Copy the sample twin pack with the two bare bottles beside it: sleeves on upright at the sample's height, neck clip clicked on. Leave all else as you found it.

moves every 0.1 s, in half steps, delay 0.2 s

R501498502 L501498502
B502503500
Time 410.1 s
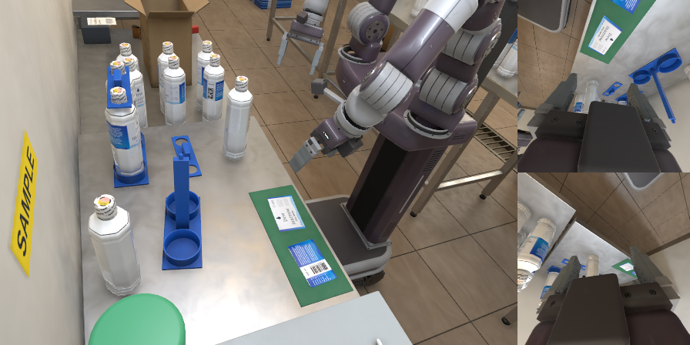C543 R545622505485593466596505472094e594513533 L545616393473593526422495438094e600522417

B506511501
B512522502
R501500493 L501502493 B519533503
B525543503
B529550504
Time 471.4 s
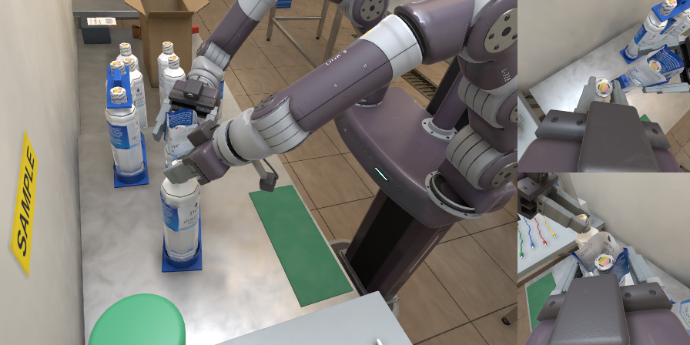C543 R475610387481534408402500520080e530537451 L479606363436572528541500591030e572526363

R503508501 L504506500
R503506501500500500490
R503506501500500500490
R502504499500500500490
R502504499
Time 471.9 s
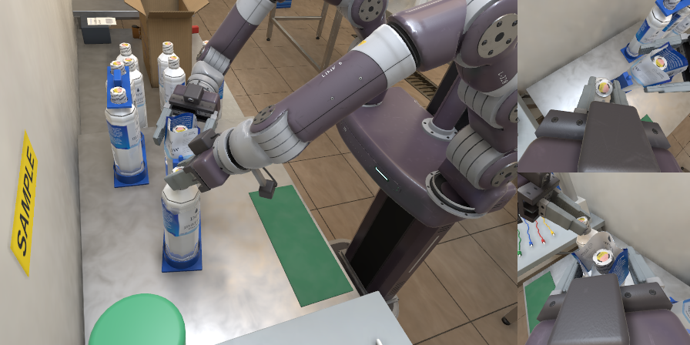C543 R476612387481534408402500520080e529538451 L479608363436572528540500591030e571527363

R503506501
R503508501
R503508501
R502508499
R503508501
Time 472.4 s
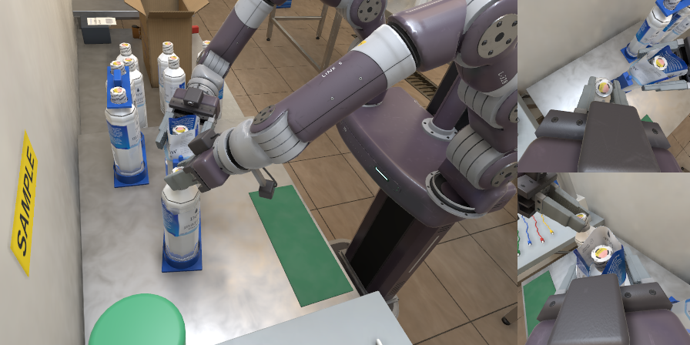C543 R476614387481534408402500520070e528539451 L479608363436572528540500591030e571527363

R503508501502500499503
R503508501
R502504499500500500497
hold
hold
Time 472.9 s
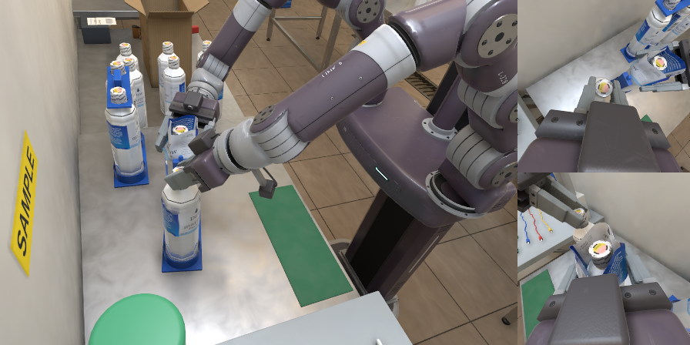C543 R475616387481534408402500520070e527541451 L479608363436572528540500591030e571527363

hold
hold
R502502499 L502500499500500500510
R502506499500500500497 L502498499500500500525
R504508500500500500508
R502510499 L504494500
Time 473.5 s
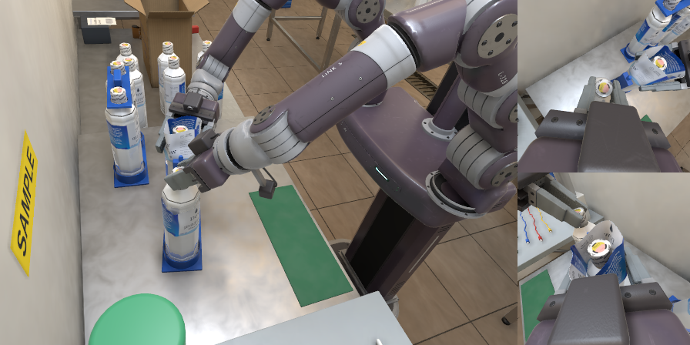C543 R475617387481534408402500520068e527541451 L479609363436572528540499592055e571527362

R502514499 L522476491
R502518499 L542454482
R503520501 L559448471
R502524499 L568456465
R502532499 L576472459
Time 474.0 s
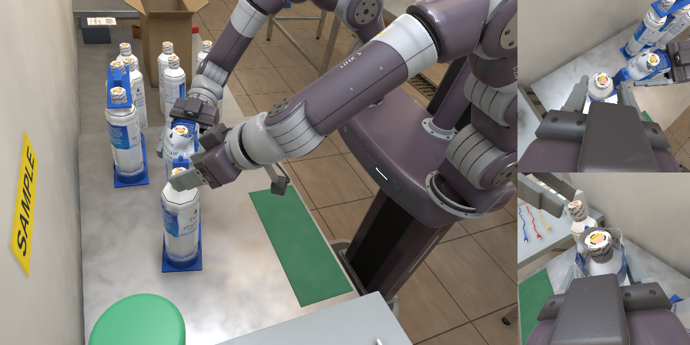C543 R476620387481534408402500520070e525543450 L485602360436571528540500592055e575524363

R502542499 L581486456
R502548499 L585494455499500498500
R503548501 L587494454
R503546501 L587492454
R502538499 L581492456
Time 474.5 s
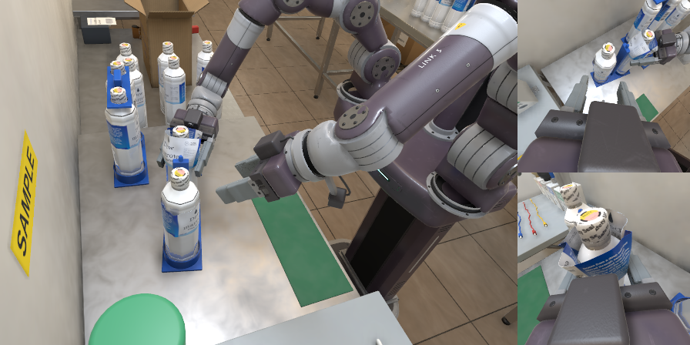C543 R476630387481534408402500520070e521551449 L507597349436571528540500592055e593515361

R502526499 L555494471
R502516499
L504500500
hold
hold
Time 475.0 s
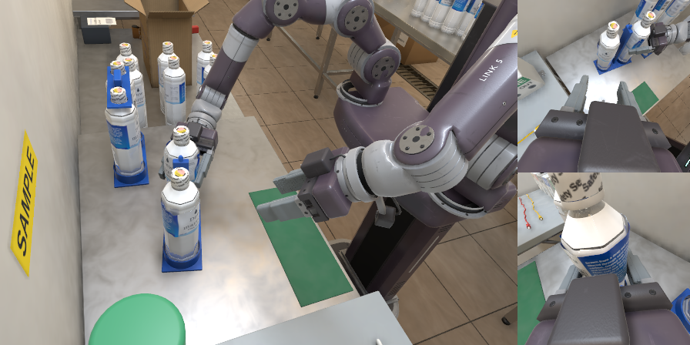C543 R476636387481534408402500521070e519556449 L518596343436572528540500592055e599513361

hold
L502498499
R502500499
R502504499
R503510501
R500514500
R500516500
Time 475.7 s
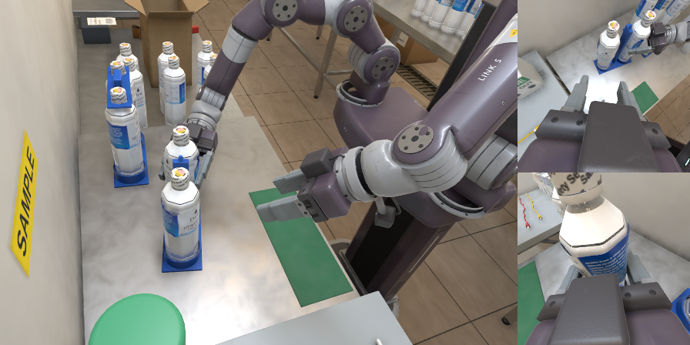C543 R476636387481534408402500521070e519556449 L518596343436572528540500592055e599513361

R502516499
R502512499
R502506499
R502502499
hold
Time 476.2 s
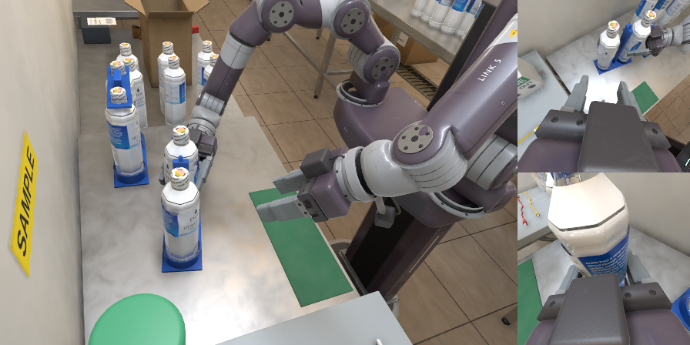C543 R476640387481534408402500520070e518559448 L518596343436572528540500592055e599513361

hold
R502500499500500500524
hold
hold
hold
R503494507
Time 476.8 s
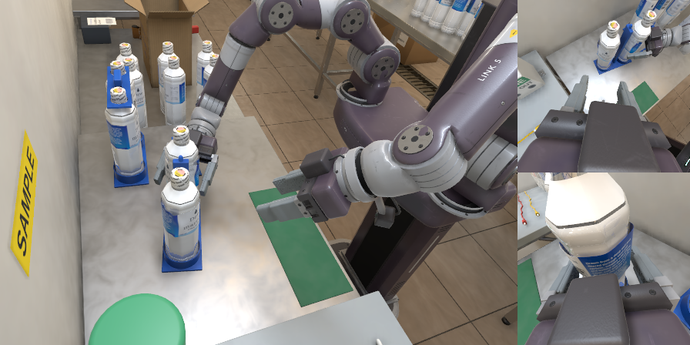C543 R476641387481534408402500520094e518560448 L518596343436572528540500592055e599513361

R509486538
R513478569502502499500
R503480585506518499500
R492488584513538496494
R484504586521552492500
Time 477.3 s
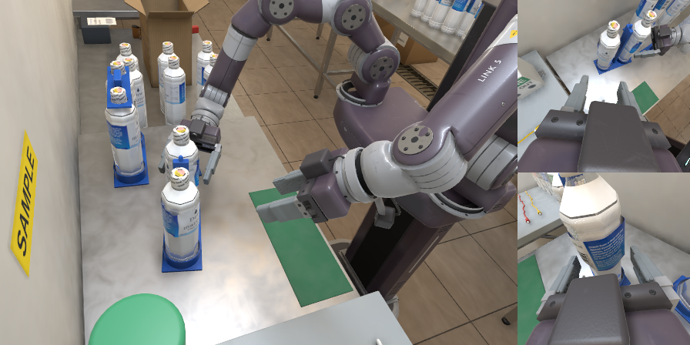C543 R477638399476536410403500525094e519554455 L518596343436572528540500592055e599513361

R482520587523558489488
R483532595525560483500
R490538598527558478494
R500540602527558474500
R512540603525558468494
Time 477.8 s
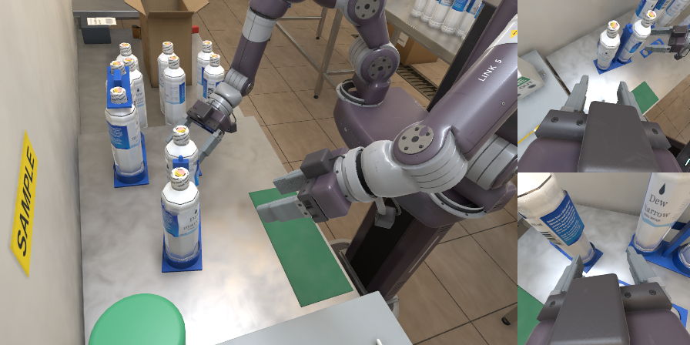C543 R472643422444556439426500568076e527545459 L518596343436572528540500592055e599513361

R524540604523558465500
R531536596520554464500
R524522559514536473500
R511508523
R503500505
